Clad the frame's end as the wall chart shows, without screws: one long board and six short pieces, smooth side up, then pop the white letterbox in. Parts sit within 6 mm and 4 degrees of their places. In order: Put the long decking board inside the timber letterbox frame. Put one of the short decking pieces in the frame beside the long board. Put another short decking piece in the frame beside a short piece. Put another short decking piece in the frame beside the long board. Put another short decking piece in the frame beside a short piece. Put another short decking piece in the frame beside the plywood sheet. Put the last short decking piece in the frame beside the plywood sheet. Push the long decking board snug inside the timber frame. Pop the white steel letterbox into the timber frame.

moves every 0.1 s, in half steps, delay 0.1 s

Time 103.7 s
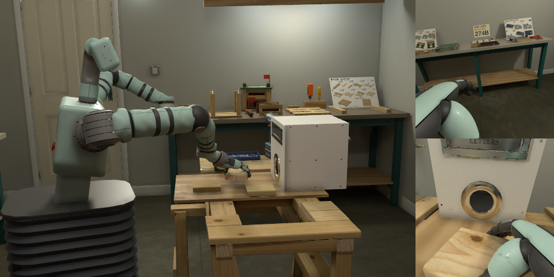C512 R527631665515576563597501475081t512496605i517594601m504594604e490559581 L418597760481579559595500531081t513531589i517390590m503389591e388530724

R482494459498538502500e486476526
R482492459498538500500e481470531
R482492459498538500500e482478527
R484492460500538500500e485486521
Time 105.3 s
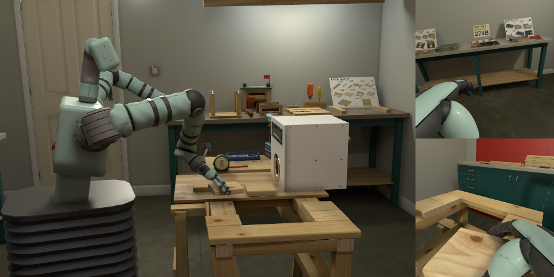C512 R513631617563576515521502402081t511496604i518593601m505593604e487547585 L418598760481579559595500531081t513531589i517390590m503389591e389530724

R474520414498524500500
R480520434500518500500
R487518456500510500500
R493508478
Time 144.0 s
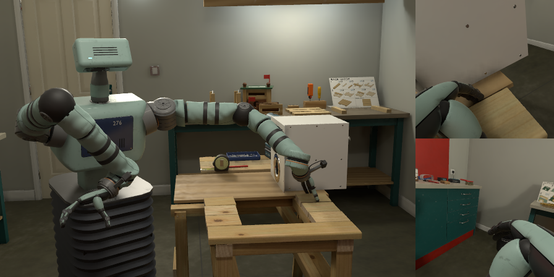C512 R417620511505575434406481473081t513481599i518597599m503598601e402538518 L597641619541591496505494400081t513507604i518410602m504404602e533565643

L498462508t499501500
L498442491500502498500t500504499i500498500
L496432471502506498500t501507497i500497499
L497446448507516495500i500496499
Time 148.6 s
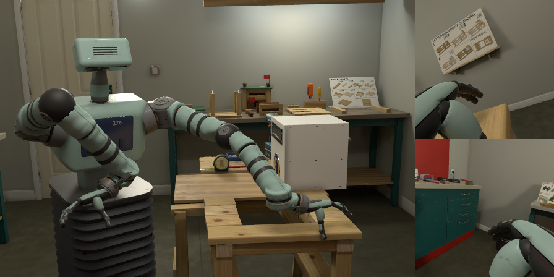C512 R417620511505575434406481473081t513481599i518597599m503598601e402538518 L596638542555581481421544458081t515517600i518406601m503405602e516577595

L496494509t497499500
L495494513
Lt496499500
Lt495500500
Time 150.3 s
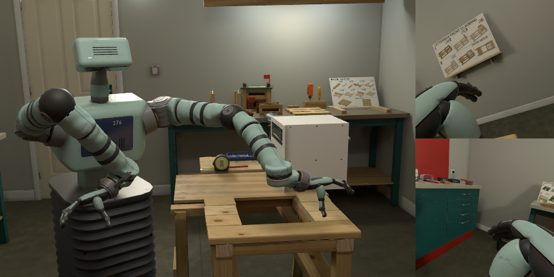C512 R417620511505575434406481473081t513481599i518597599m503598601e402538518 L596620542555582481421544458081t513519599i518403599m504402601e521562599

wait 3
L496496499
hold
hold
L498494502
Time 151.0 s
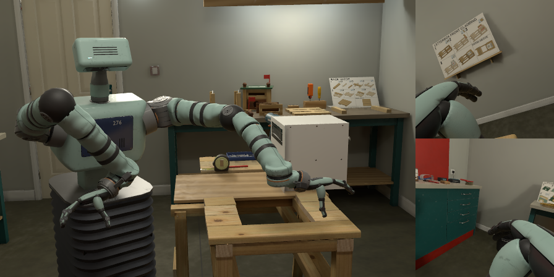C512 R417620511505575434406481473081t513481599i518597599m503598601e402538518 L596620541555582482421544458081t513519599i518403599m504402601e521562598

hold
R498496502
R498488502e504486509 L495484503e495500497
R498474502e506466520 L495470503498500500500e489490495
R496460501498500500500e505450526 L495456503e479482493
R495452503e504442528 L495446505e475478493
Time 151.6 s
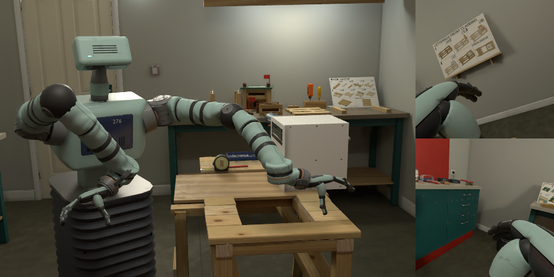C512 R417617511504575434406481473081t513481599i518597599m503598601e402534520 L596617541555581481421543457081t513519599i518403599m504402601e520559599

R495444503e500434529 L495440505500500498500e475474493
R498448502500500498500e499440524 L495446503e475480493
R498456500e500450520 L496454499e473490490
R498460498e500456518 L498458500e472494490
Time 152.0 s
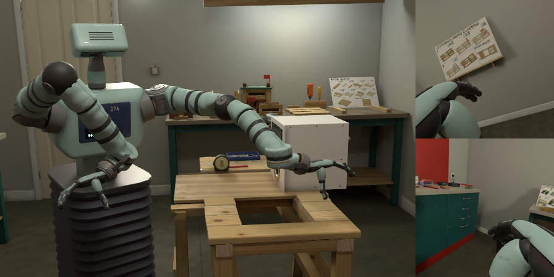C512 R416606511505574433405482473081t513481599i518597599m503598601e403520526 L596605542555581481421544457081t513519599i518403599m504402601e515552598

R498460500e501458516 L496458501e472496490
R498458502e501458516 L493454503e471492492
R498460502e501460516 L492446507498500500500e477478495
R498460502e501460515 L492438508497500497500e485466501
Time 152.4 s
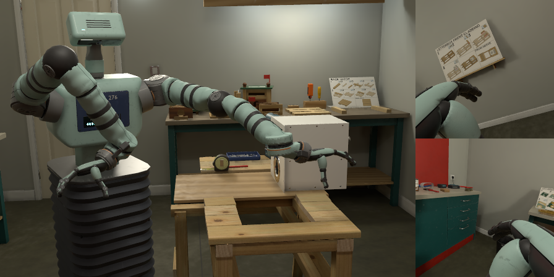C512 R417597511505574433405482473081t513481599i518597599m503598601e403510530 L596597541555581481421544457081t513519599i518403599m504402601e510549597

R496460501e501460515 L492434507e487462503
R496464501502500500500e503462515 L492440507497500497500e487466501
R498466500e505462515 L492440507e487466501
R498468500e507466516 L493448505498500498500e477482495
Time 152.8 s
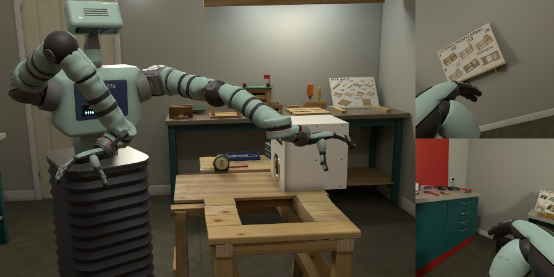C512 R417589511505574433406482473081t513481599i518597599m503598601e403500534 L596584542556580479422544456081t513519599i518403599m504402601e508540598

R498480500e510478512 L493466505e470504487
Re508492508 Le481510492
R498498500500500500500
hold
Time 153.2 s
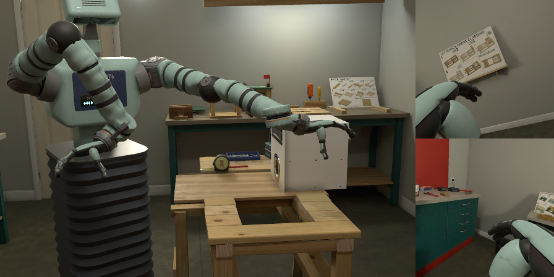C512 R417585511505574433406482473081t513481599i518597599m503598601e405495537 L596577542557579478422544456081t513519599i518403599m504402600e504537597

R498494502
L495492505
Lt501499500i500499500
Lt520487504i501495497m500497500
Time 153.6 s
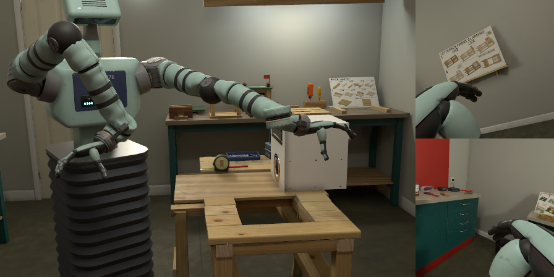C512 R417585511505575434406481473081t513481599i518597599m503598601e405495537 L596577542557579479422544456081t513519599i518403599m504402600e504538596

Lt544461499i502490494m500487497
Lt551435484i503482487m500480493
Lt529419467i503486489m500476488
Lt495427463i502491492m500483490
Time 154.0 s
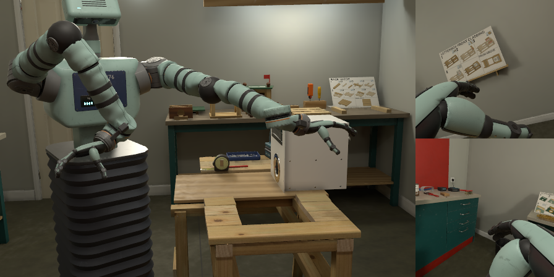C512 R417585511505575434406481473081t513481599i518597599m503598601e405495537 L596577542557579479422544456081t554487599i520392593m504390598e504538596

Lt480453474i501495495
Lt483480490m500496496
Lt493495498i500507505m500503502
Lt500501502i499528511m500521511
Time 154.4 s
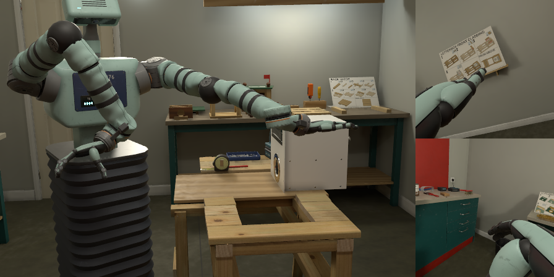C512 R417585511505575434406481473081t513481599i518597599m503598601e405495537 L596577542557579479422544456026t553416563i522382584m504373588e504538596

Lt501503503i498543506m500542512
Lt501503503i498538499m500546504
Lt501503502i499524493m500535495
Lt502502500
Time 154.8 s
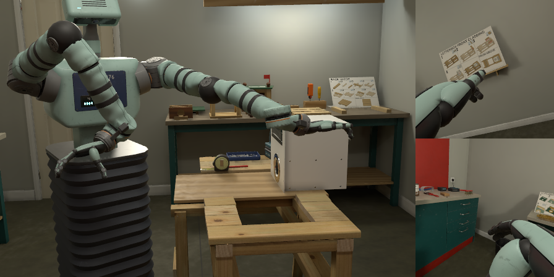C512 R417585511505575434406481473081t513481599i518597599m503598601e405495537 L596577542557579479422544456000t552417566i520423593m504412600e504538596

Lt502502501
Lm500502499
hold
L495498505497502503500
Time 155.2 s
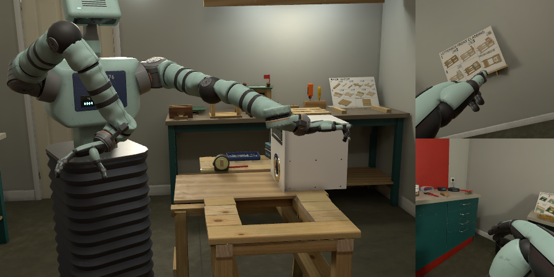C512 R417585511505575433406481473081t513481599i518597599m503598601e405495537 L596577542557579479422544456000t554420567i520433588m504429594e504538596

L496506501492504507500
L495516497487508514500
L493524492482512519500
L492524488474514525500
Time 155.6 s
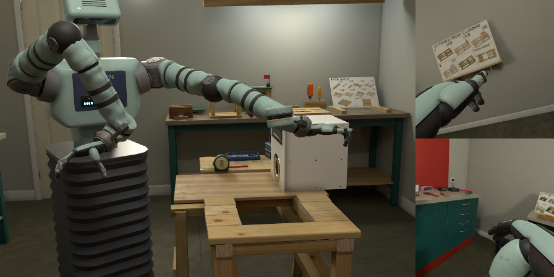C512 R417585511505575434406482473081t513481599i518597599m503598601e405495537 L596580540550581470417535457000t554420567i520433588m504429594e506537598

L490524479465518529500
L484520470454522531500
L476510462443522535500
L466504458432522540500
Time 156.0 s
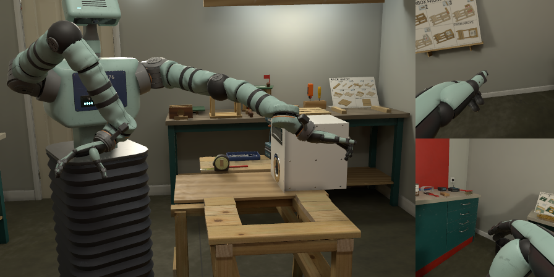C512 R417585511505575434406482473081t513481599i518597599m503598601e405495537 L593586533526577441407503463000t554420567i520433588m504429594e511536604

L456498458419520544500
L446496468410512548500
L441498487404502557500
L451500516400490562500
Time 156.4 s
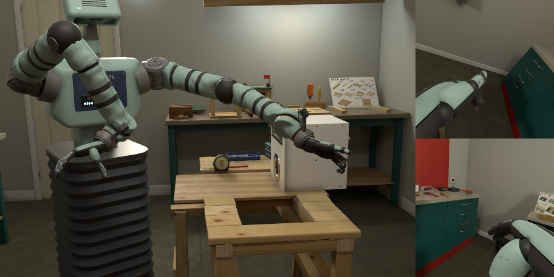C512 R417585511505575434406482473081t513481599i518597599m503598601e405495537 L583586523498531405412455487000t554420567i520433588m504429594e517540615

L474494554398476564500
L504486595400460564500
L537478641405442561500e491578617
L562478685412428557500e481574623
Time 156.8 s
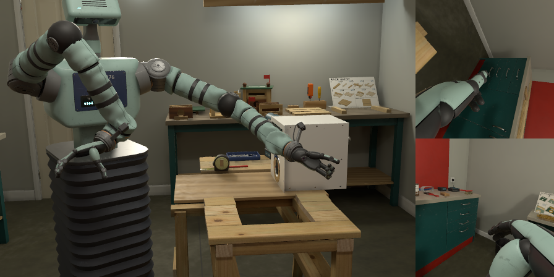C512 R417585511505575434406481473081t513481599i518597599m503598601e404495537 L583583537523462411442421519000t554420567i520433588m504429594e520555634

L574482725419420552500e474560627
L566490750430416550500e468544626
L551492765441414546500e463526625
L525492763451418545500e457512622
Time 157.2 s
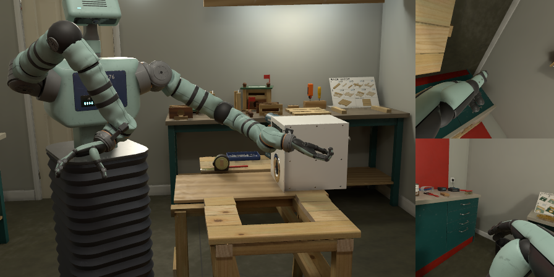C512 R417585511505575433406481473081t513481599i518597599m503598601e404495537 L601580597585450481459416536000t554420567i520433588m504429594e513567670

L493486748460426542500
L468474724471436541500
L446460693479446538500
L428446660488458536500e456460591
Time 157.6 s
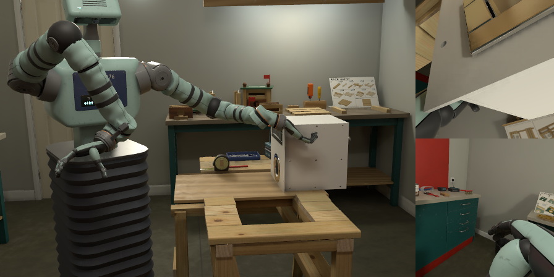C512 R417585511505575433406481473081t513481599i518597599m503598601e404495537 L598577642593477527468413538000t551418567i520433588m504429594e506565691

L418436634499470533500t505503501e457448585
L415430606508480530500t508505503e464440570
L413432588514488528500t510505503e466436560
L412434565519496525500t512506503e471436549
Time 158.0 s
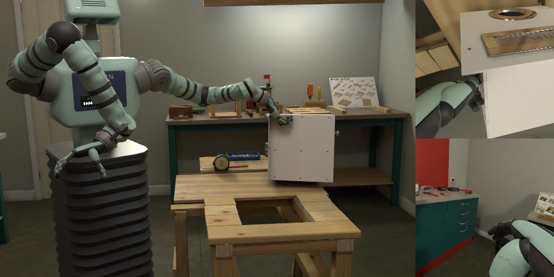C512 R417585510505575434406482473081t513481599i518597599m503598601e404495537 L579565667589500545483408534000t542414564i519433588m504429594e496554709

L414436547526504522500t514507503e472434543
L419440532529508519500t515508503e479440530
L428446519527508516500t517509504e485442523
L436456511526510514500t516510502e488448516
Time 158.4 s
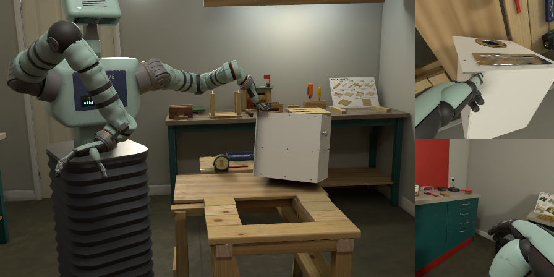C512 R417585511505575433406481473081t513481599i518597599m503598601e405495537 L562552676590507543499402519000t550418567i520433588m504429594e489541719

L448464505524510511500t503502500e491456514
L461472502521508509500t497498499e492462507
L471480500515506505500
L479488502507502504500
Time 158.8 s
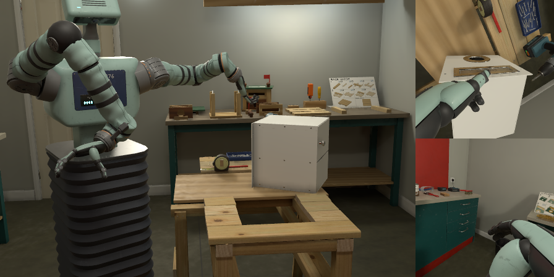C512 R417585511505575433406481473081t513481599i518597599m503598601e405495537 L552545677593508537507400503000t556421567i520433588m504429594e486532723

L489494502503500503500
hold
hold
L496496501
hold
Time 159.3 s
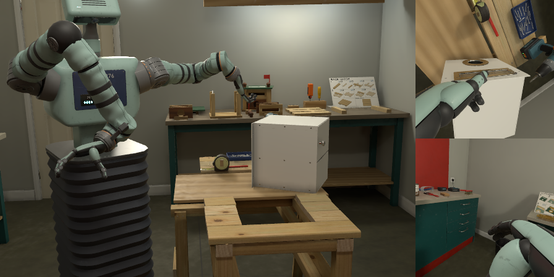C512 R417585511505575433406481473081t513481599i518597599m503598601e405495537 L550545677593509536509400500000t555420567i520433588m504429594e486530723

B501497499
B503492498
B503491498
hold
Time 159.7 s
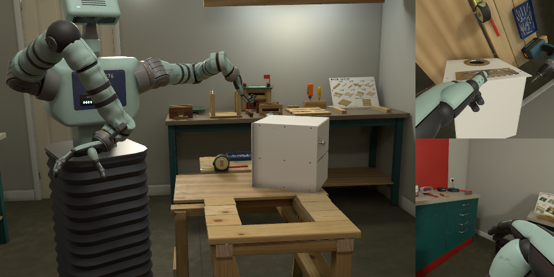C512 R415585509504574433406481473081t513481599i518597599m503598601e403495535 L549545675593509536509400501000t555420567i520433588m504429594e485529721

hold
hold
hold
hold
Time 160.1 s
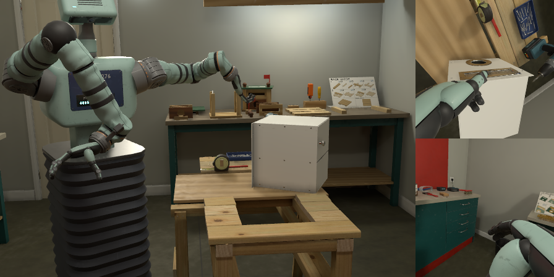C512 R414585508504575433405482473081t513481599i518597599m503598601e402495535 L549544673593509536509400500000t555420567i520433588m504429594e484530720

hold
hold
hold
hold
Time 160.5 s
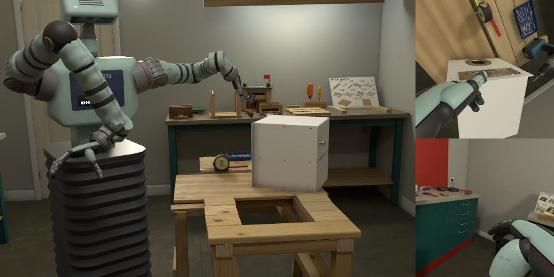C512 R414585508504575434405482473081t513481599i518597599m503598601e402495535 L548544673593508536509400500000t555420567i520433588m504429594e484529720

hold
Re500500500 L492510517500504500500e480542508
L483526531500510500500e452588514
L474542545500514500500e419614515
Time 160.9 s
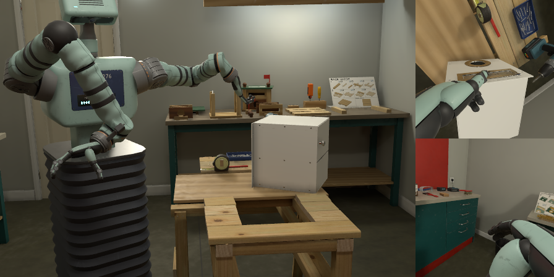C512 R415585508504575433405481473081t513481599i518597599m503598601e402495535 L548547676594509534509400500000t554420567i520433588m504429594e483533721

L467556556500518500500e387612510
L466566564500520500500e359572516
L467568567500522498500e349570496
L470572563500522498500e359576471
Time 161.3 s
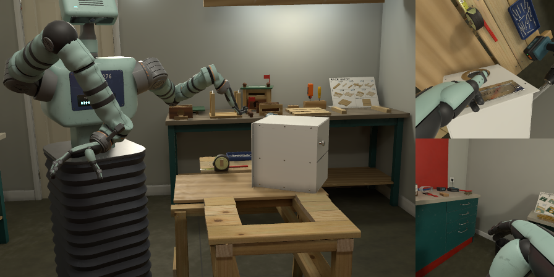C512 R414585508504575433405482473081t513481599i518597599m503598601e402495534 L542560688597509520510400499000t554420567i520433588m504429594e459554724

L474580556500522500500e375576452
L482588543500522500500e402568442
L491594533500522500500e428542454
L499598516500522500500e457516474
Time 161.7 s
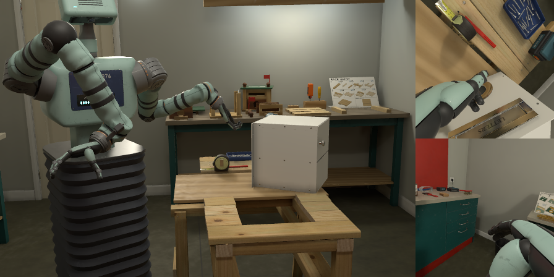C512 R414585509504574433405482473081t513481599i518597599m503598601e402495535 L538579698600508504508400498000t554420567i520433588m504429594e432570715

L507598504502520500500e481500494
L520594494502518500500e508500502
L529590488500514502500e528516496
L539578480500510502500e542530487
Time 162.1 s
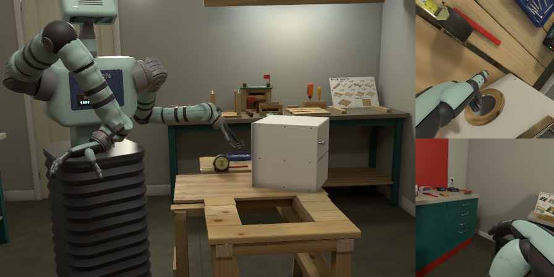C512 R414585509504574433405482473081t513481599i518597599m503598601e403495535 L541601698599508490507400497000t554420567i520433588m504429594e427573711

L546562475e553526491
L542542478e551508503
L528524484e539498509
L512508492
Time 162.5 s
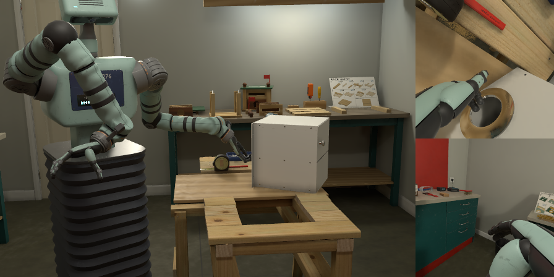C512 R415585508504575433405481473081t513481599i518597599m503598601e402495535 L550614694599508487508400497000t554420567i520433588m504429594e437578710

L502500498
L498496500500502500500
L498496500
hold
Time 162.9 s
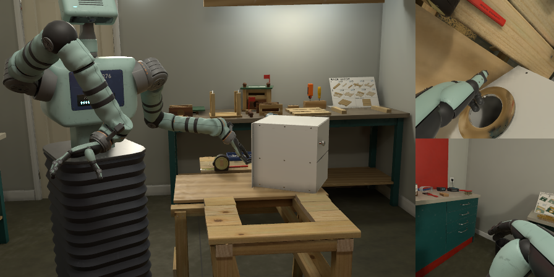C512 R414585508504575433405482473081t513481599i518597599m503598601e402495535 L551615693599508486508400496000t554420567i520433588m504429594e439577710

R498498500
hold
hold
L500498500
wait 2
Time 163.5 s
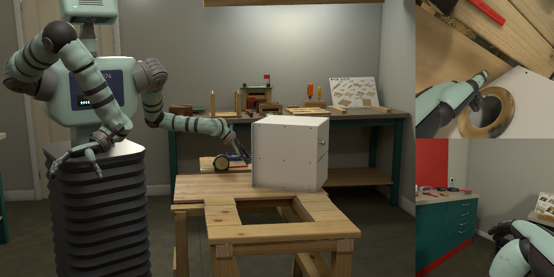C512 R414585508504575433405482473081t513481599i518597599m503598601e402495535 L551615693599508486508400496000t554420567i520433588m504429594e440577711

hold
L514498493e520498504
L530498486e540496507
L537498481e543502499
L537498481e539510490
